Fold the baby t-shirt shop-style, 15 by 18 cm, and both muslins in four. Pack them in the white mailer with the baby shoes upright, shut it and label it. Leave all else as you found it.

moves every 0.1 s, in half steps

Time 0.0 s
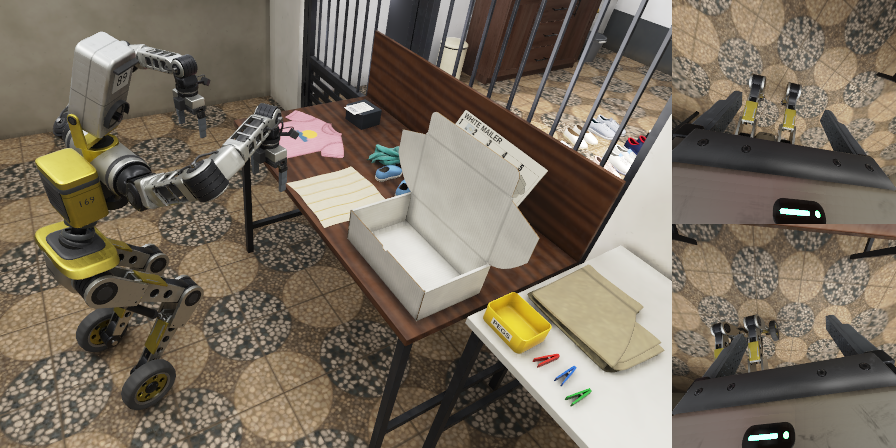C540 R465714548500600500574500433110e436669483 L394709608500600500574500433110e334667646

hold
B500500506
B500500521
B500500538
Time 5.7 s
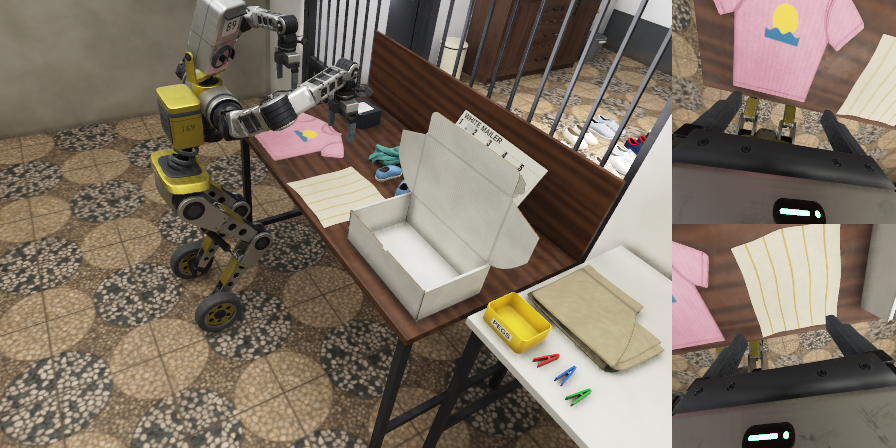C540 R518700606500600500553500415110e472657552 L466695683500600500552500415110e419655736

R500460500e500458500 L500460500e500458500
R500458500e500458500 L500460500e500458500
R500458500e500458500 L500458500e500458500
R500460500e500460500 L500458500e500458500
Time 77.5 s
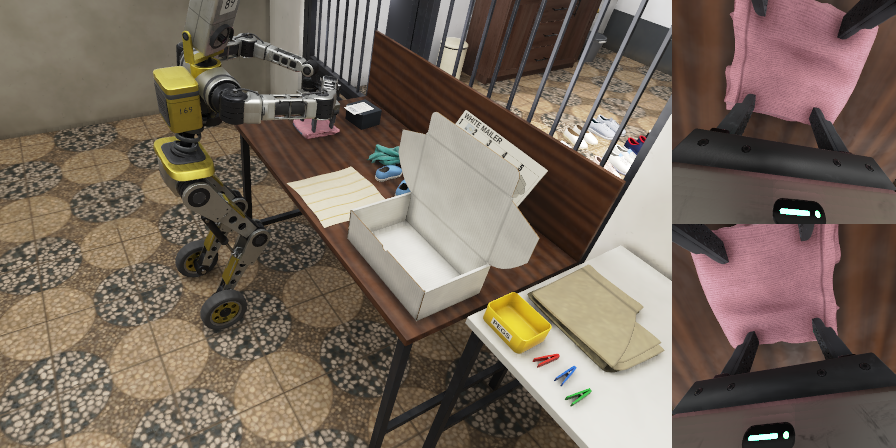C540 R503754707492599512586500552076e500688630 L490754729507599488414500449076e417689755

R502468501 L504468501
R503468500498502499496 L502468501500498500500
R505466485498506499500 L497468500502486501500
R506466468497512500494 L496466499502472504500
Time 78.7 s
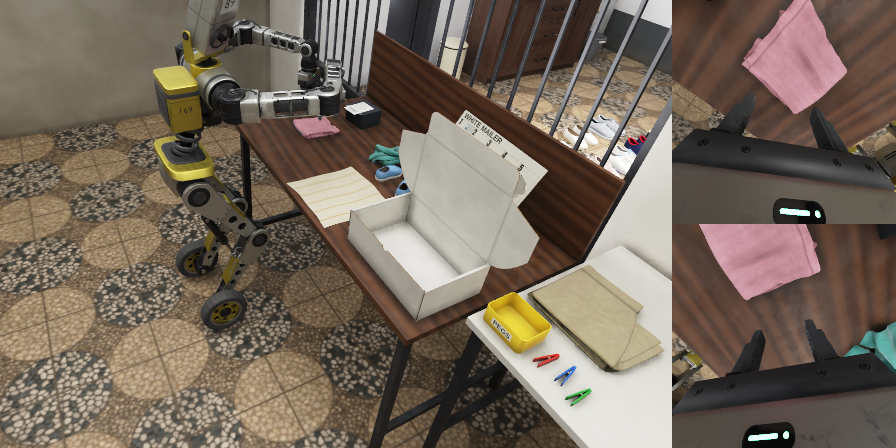C540 R508732689497600507595500530056e505675612 L488732728506600495454498411076e417676756

R510466458494516500500 L494466495502464504500
R510464458497514500496 L494464495502466504500
R508466460496514499500 L493464496502466504500
R508464460496516499496 L493464496502464504500
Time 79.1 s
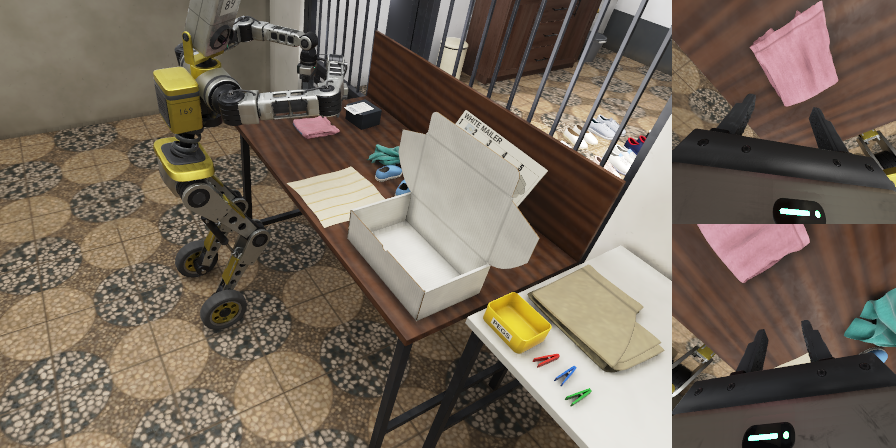C540 R510723679499600504598501518048e505671605 L486723726504600498482498402076e417672755

R508464460496516499500 L493466496502464504500e502474494
R508466460496514499496 L493466496502466504500e500472494
R508466460496514499500 L493466496502466504500
R510466461496514499500 L493468496502466504500
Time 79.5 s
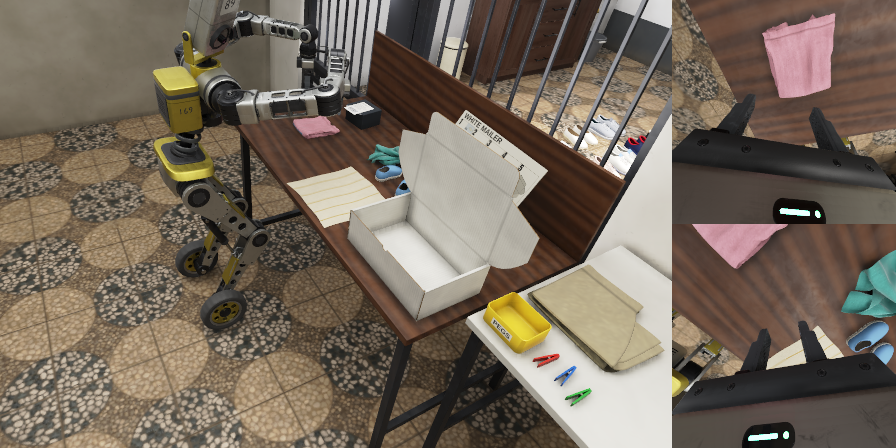C540 R512716670500600501600500506040e505667598 L484716726501600500509500400076e417666754

R507478474497510500500 L494478498500478503500
L498492499
hold
hold
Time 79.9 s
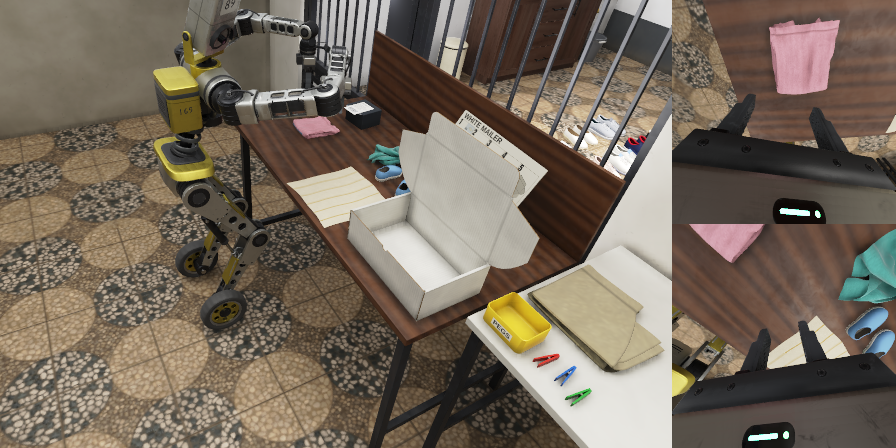C540 R513713667500600500600500502040e505666596 L484713725500600500519500402076e417665753

R493500505500514500500 L483500483500496500495
R487500509500528500500 L464500466500490500491
R482500511500534500500 L456500459500488500500
R484502510500534500500 L459502459500488500495
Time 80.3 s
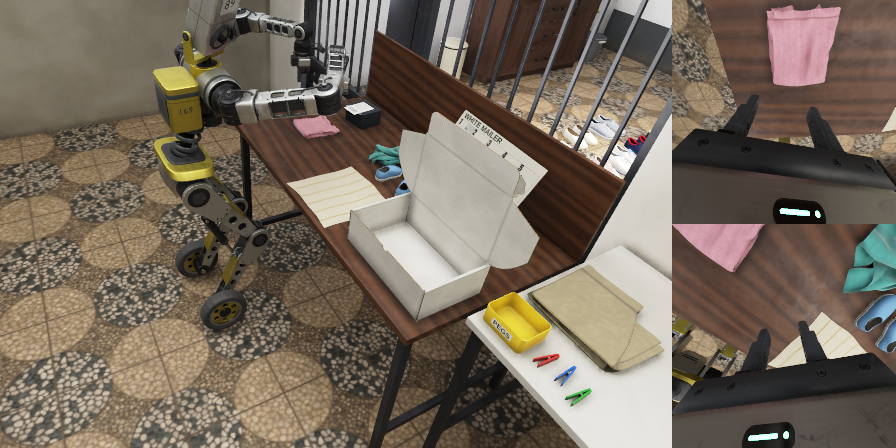C540 R511713668500600500599500488040e505666597 L479713720500600500524500403067e415664755

R484502510500534500500e498490509 L459502459500488500500e488490505
R484500510500534500500 L459500459499490502496e489488504
R484498510500534500500 L459500459499490502500
R485500511500534500500 L459500459500488500495
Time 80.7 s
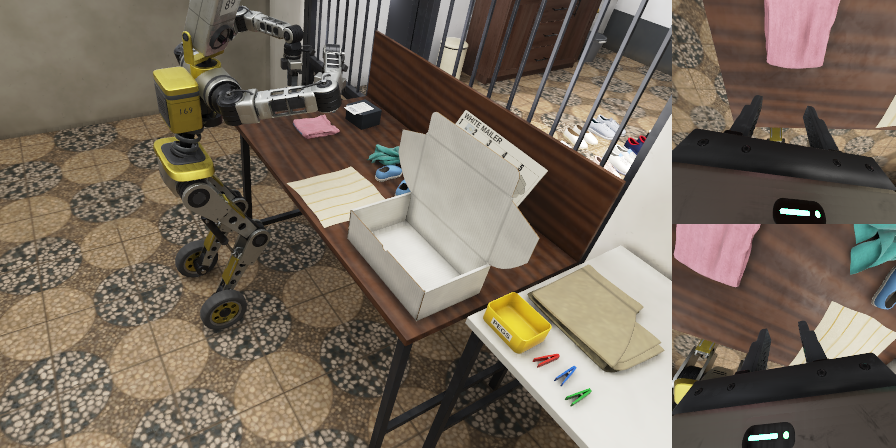C540 R507713671500600500591500460040e504664599 L468713710500600500533500406058e413662756

R485502511500534500500 L459500459500488500500
R484502510500534500500 L459500459500490500496
R484500510500534500500 L459502459499490502500
R484500510500534500500 L457502458499488502495
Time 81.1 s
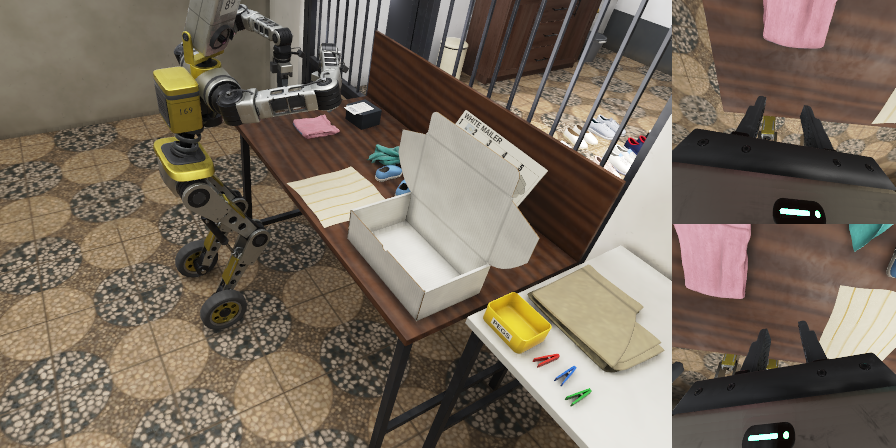C540 R503713673500600500578500437040e504664601 L459713701500600500541500409049e412661756

R482502511500534500500 L459500459500488500500
R482502511500534500500 L459500459500488500496e505484491
R485500511502534501500 L459500459499490502500e505478488
R487500509502532501500 L462500462499490502500e508484488
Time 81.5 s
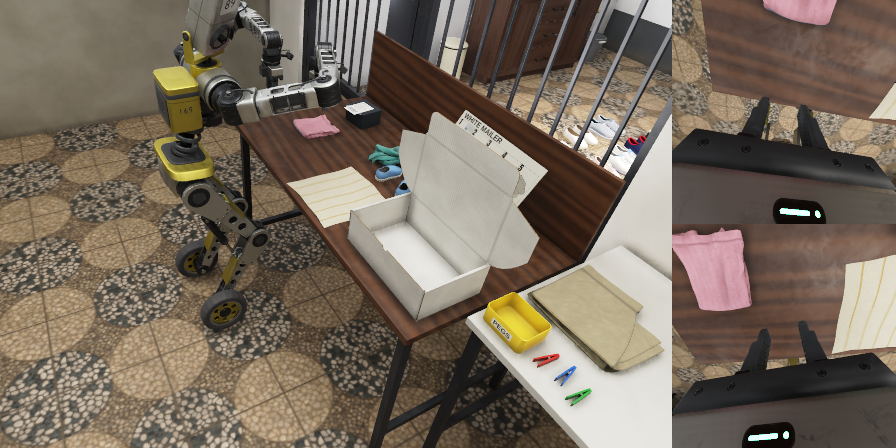C540 R500713675500600500559500419040e504663603 L450713692500600500549500413040e413657754

R490500505500520500500 L476500476
L492500493500498500500
L500500500
hold
hold
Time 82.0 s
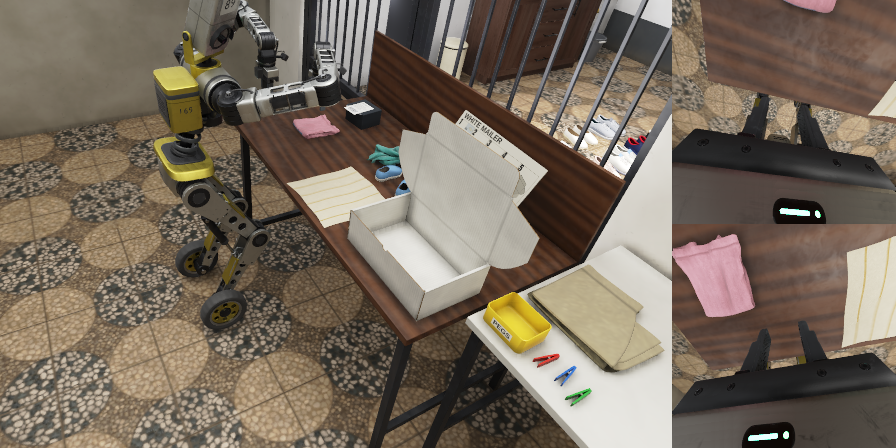C540 R499713676500600500552500414040e504662604 L447713689500600500552500414040e414657753

B500500497
B499500491
B498500484
B498500477
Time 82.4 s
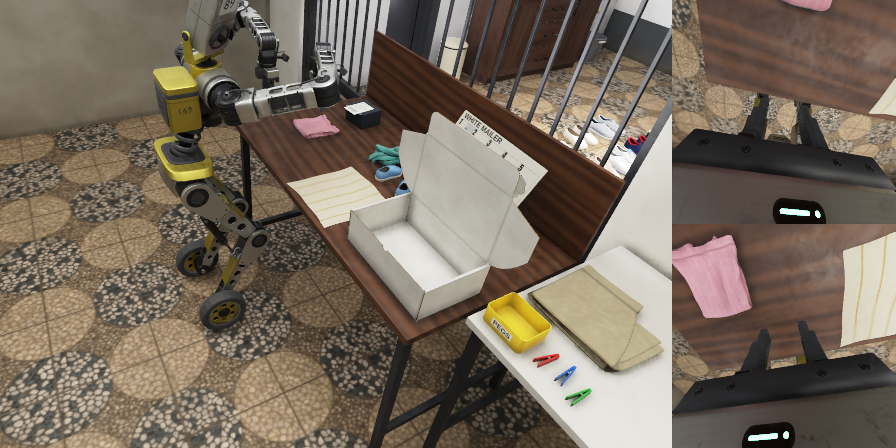C540 R499713673500600500549500413040e502662601 L448713687500600500549500413040e416657752

B498500470
B497500464
R501500498 L501500498 B496500458
B495500452
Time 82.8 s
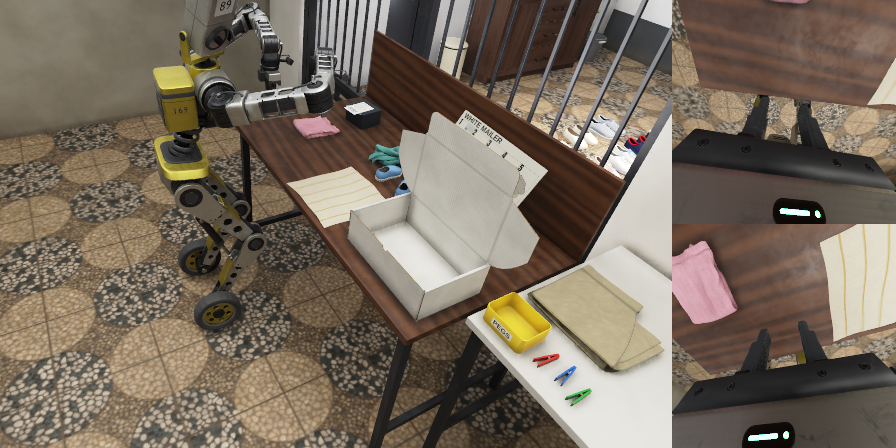C540 R501713663500600500542500409040e496662589 L451713681500600500541500409040e427657748

B495500447
B495501442
B495501437
B494500433
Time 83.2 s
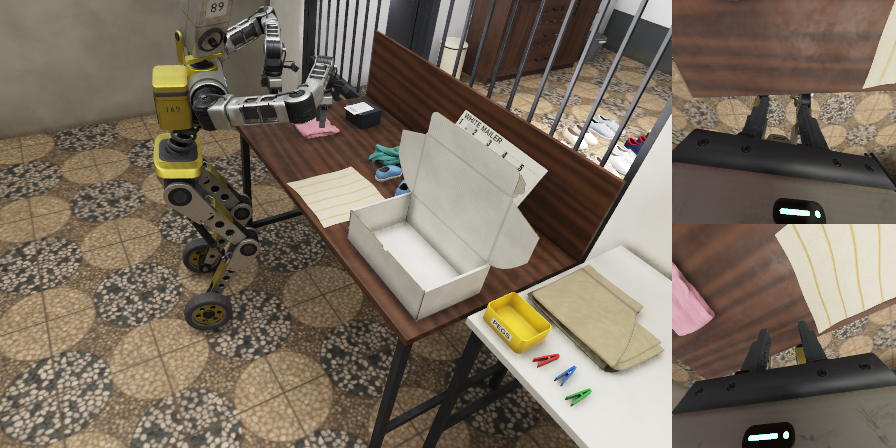C540 R501713640500600500523500403040e483662570 L455713668500600500523500403040e443657739

B494500429
B493500426
R498500499 B493501423
R498500499500502500500 B493501421
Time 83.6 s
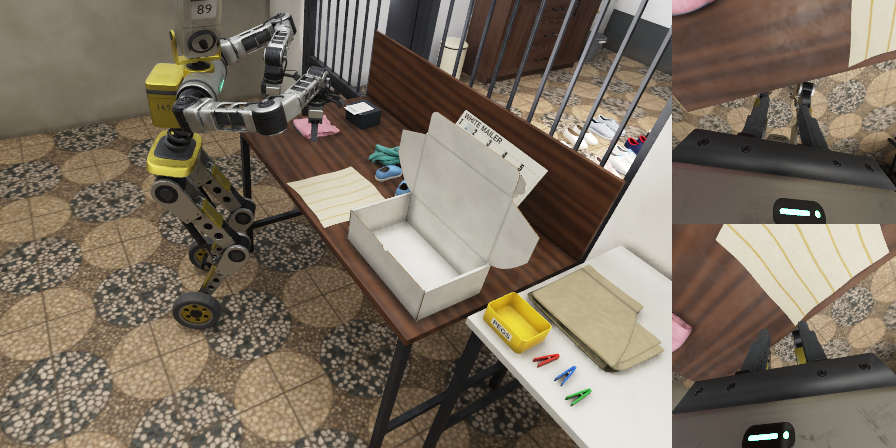C540 R495713614500600500501500400040e462662550 L457713652500600500501500400040e461657724

B493501418
B492500417
B492500417
L498500499 B493501417
